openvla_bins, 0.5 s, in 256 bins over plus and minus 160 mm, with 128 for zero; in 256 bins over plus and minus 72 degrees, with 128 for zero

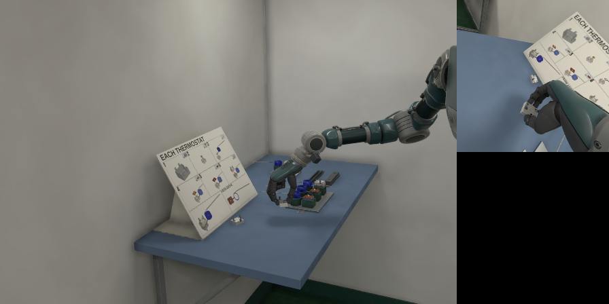R 182 162 1521, 3 96 28, -100 5 -6, 21, tips 16 29 124, 23 65 125, 6 65 125, -10 40 60, -21 39 54. Base. Camera 642, -5 -96 -27

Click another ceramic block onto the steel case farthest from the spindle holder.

153 110 148 130 196 147 16 128 128 128 128 128 128 128 128 128 127 129 126 127 129 126 128 128 128
